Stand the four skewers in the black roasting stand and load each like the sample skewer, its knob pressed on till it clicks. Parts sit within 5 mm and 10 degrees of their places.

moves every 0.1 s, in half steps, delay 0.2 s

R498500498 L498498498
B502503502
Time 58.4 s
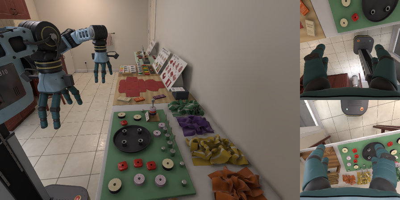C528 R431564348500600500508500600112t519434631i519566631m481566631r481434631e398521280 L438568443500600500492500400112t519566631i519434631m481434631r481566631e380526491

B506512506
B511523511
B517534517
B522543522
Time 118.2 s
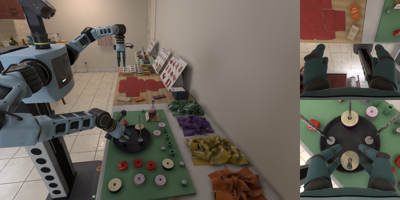C528 R471626388536582545579500438038t519473631i519527631m481528631r481472631e405551310 L450567520500600500512500401112t519566631i519434631m481434631r481566631e384526556

Rm500489498
Rr500511498
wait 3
Rt500488500i500512500m500501499r500499499
R498498500500502500500t500487500i500513500m500505500r500495500
Rm500507500r500493500
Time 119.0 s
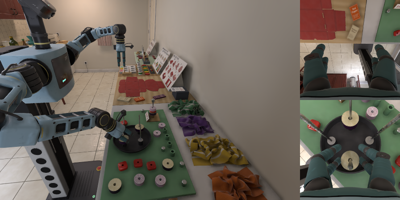C528 R471626389536582545579500438039t519472631i519527631m481528631r481472631e405551310 L450567520500600500512500401112t519566631i519434631m481434631r481566631e384526556

Rm500508500r500492500
Rm500508500r500492500
R498496500m500506500r500494500
R498482500i500501500
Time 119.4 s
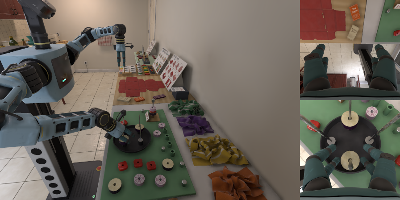C528 R471626389536582545578500438063t519460631i519539631m481535631r481465631e405551310 L450567520500600500512500401112t519566631i519434631m481434631r481566631e384526556

R498460500r500498500
R498428500500502500500
R498404496498504500500
R498400478498508502500
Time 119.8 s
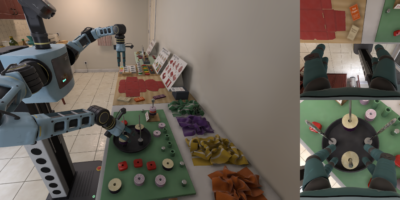C528 R471622389536582545578500437064t519460631i519540631m481540631r481460631e404551310 L450567520500600500512500401112t519566631i519434631m481434631r481566631e384526556

R497412454498512502500
R497438420498518502500
R496464394496520504500
R498492378496524504500
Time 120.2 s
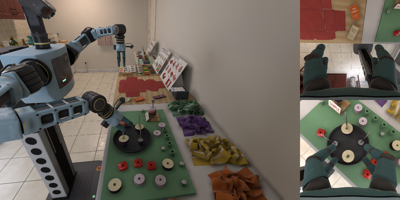C528 R471607384538582542575500434064t519460631i519540631m481540631r481460631e397551308 L450567520500600500512500401112t519566631i519434631m481434631r481566631e384526556

R498512372496524504500
R498530372496524504500
R496542372496524504500
R496556378496524504500
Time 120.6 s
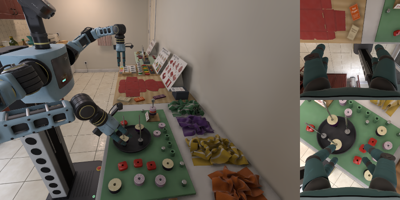C528 R470605364541584536566500425064t519460631i519540631m481540631r481460631e383554307 L450567520500600500512500401112t519566631i519434631m481434631r481566631e384526556

R496568384496524504500e464506505
R496580400496522504500e484508504
R496586418496518504500e498508502
R497582444496514504500
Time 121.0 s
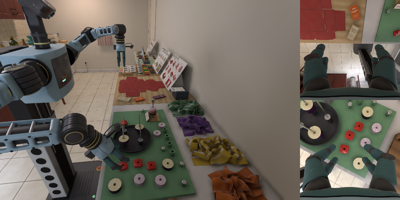C528 R470615344543585529555501416064t519460631i519540631m481540631r481460631e374555308 L450567520500600500512500401112t519566631i519434631m481434631r481566631e384526556

R495566470
R496540488
hold
hold
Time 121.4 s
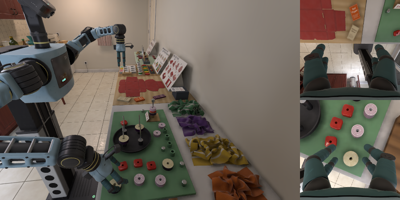C528 R470628335544586525549501413064t519460631i519540631m481540631r481460631e375555308 L450567520500600500512500401112t519566631i519434631m481434631r481566631e384525556

R498500500
hold
hold
R500516500t500512500i500488500m500488500r500512500
R502532502
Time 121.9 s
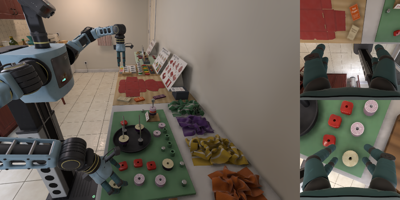C528 R470629335544587524548500413064t519460631i519540631m481540631r481460631e375555308 L450567520500600500512500401112t519566631i519434631m481434631r481566631e384525556

R500538502t500504500i500497500m500497500r500503500
R500530502t500504499i500492499m500492499r500508499
R498518500t500503500i500496500m500496500r500504500
Rt500506500i500492499m500492499r500508499
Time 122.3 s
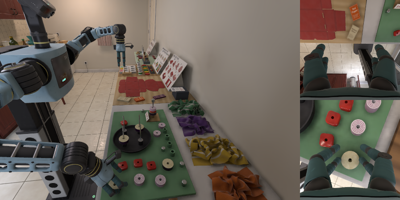C528 R470634335544587524548500413047t519469631i519532631m481532631r481468631e378555307 L450567520500600500512500401112t519566631i519434631m481434631r481566631e384525556

Rt500509498i500487497m500485497r500514497
Rt500510497i500484495m500481495r500519495
Rt500497501i500504501m500498500r500501500
Rr500501500
